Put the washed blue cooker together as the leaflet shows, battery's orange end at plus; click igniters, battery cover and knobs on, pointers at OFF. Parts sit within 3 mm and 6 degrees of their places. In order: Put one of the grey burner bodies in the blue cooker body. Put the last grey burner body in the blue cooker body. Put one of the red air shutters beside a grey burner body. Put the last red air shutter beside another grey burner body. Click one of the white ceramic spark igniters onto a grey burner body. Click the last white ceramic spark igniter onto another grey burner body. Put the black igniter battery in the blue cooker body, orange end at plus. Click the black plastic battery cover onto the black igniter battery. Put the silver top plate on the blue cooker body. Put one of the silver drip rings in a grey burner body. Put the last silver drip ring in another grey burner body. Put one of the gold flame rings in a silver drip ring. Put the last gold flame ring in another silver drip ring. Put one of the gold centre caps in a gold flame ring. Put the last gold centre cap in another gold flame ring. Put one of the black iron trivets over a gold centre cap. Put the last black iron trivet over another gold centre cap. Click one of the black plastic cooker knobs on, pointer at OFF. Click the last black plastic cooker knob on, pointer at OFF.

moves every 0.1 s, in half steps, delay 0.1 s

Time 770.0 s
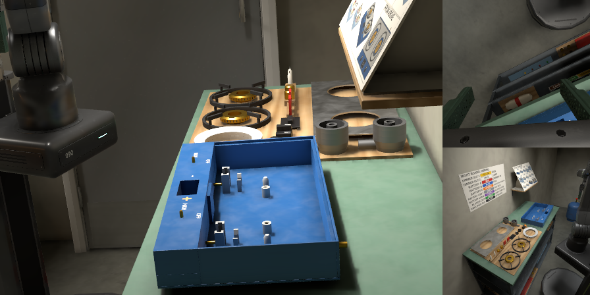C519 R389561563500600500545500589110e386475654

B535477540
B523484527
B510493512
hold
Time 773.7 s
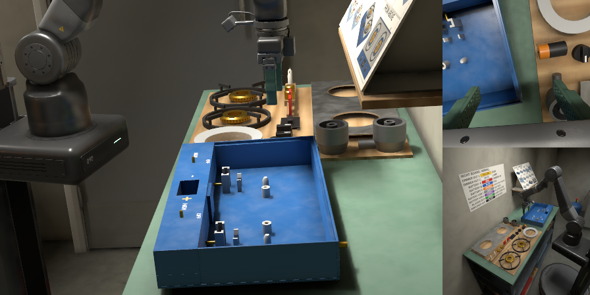C519 R518605619499600500518500598092e449490650

R584540552501496497500
R583544550500496500500
R580546549500496500500
R571548545501496497500
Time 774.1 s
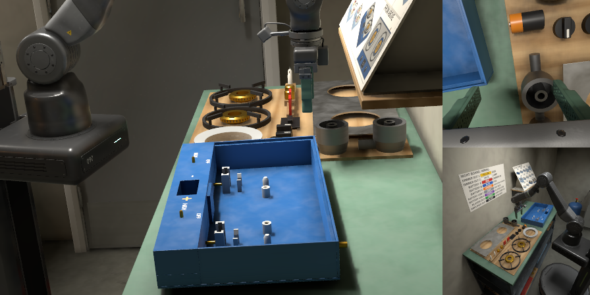C519 R536615630499600500515501599092e463500654

R559544538501496497500
R539536525
R520526513
R506512504
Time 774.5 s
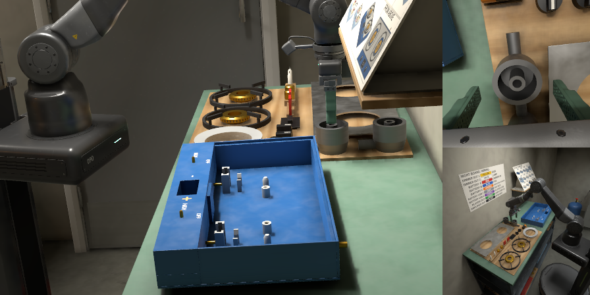C519 R547624638499600500513500599092e474511658

hold
R497498499
hold
R497500499
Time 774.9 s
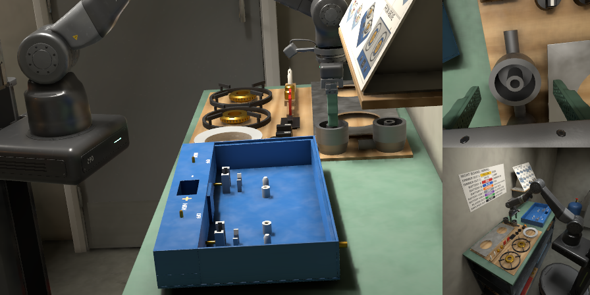C519 R548625638500600500513500599092e475512658

R497506499500498500500
R495516498500496500500
R495530498499496498500
R495538498
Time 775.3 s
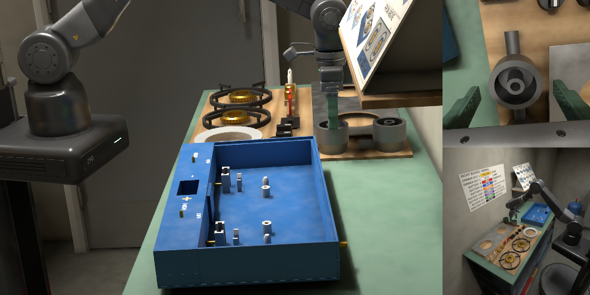C519 R547627638500600500511500599092e475513658

R496534500
R497524499
hold
R497502499
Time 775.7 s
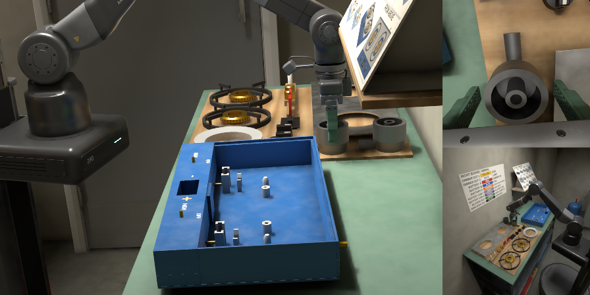C519 R547634638500600500511500599092e478516658

R498498501500500500460
R498498501500500500460
R498498501500500500460
hold
R497498499500500500460
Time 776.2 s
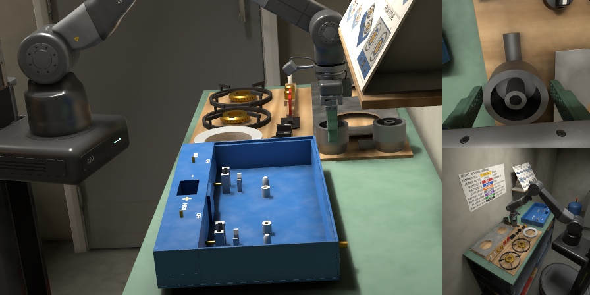C519 R547634638500600500511500599074e478516658

R497498499500500500490
R497498499500500500490
R497498499500500500490
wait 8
R495484498
R494468496
R490442489
